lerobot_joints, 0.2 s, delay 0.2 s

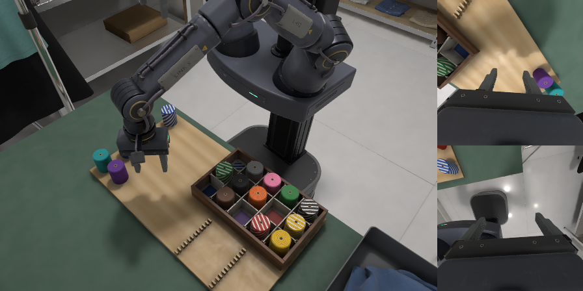R joints -10 -13 -13 121 -24 73 5, 281 -301 261, 0 0 -100, 0 -100 0, 110. L joints -24 59 -26 64 2 63 57, 602 114 111, -1 0 -100, 76 -65 -1, 57. Torso joints 502. Base. Camera 806 611 780, -43 -49 -76, -75 66 -1
{"right_j1.pos": -10.1, "right_j2.pos": -13.5, "right_j3.pos": -12.6, "right_j4.pos": 121.1, "right_j5.pos": -24.1, "right_j6.pos": 72.8, "right_j7.pos": 5.2, "right_grip.pos": 100, "left_j1.pos": -23.5, "left_j2.pos": 59.0, "left_j3.pos": -25.6, "left_j4.pos": 63.9, "left_j5.pos": 2.1, "left_j6.pos": 63.3, "left_j7.pos": 57.5, "left_grip.pos": 52, "t1.pos": 501.9, "forward.pos": 0.0, "left.pos": 0.0, "turn_left.pos": 0.0}

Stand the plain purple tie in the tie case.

{"right_j1.pos": -10.1, "right_j2.pos": -13.5, "right_j3.pos": -12.7, "right_j4.pos": 121.0, "right_j5.pos": -24.1, "right_j6.pos": 72.8, "right_j7.pos": 5.1, "right_grip.pos": 100, "left_j1.pos": -24.1, "left_j2.pos": 72.6, "left_j3.pos": -23.9, "left_j4.pos": 40.2, "left_j5.pos": 3.6, "left_j6.pos": 74.4, "left_j7.pos": 63.8, "left_grip.pos": 52, "t1.pos": 501.9, "forward.pos": -0.1, "left.pos": 0.0, "turn_left.pos": 0.0}
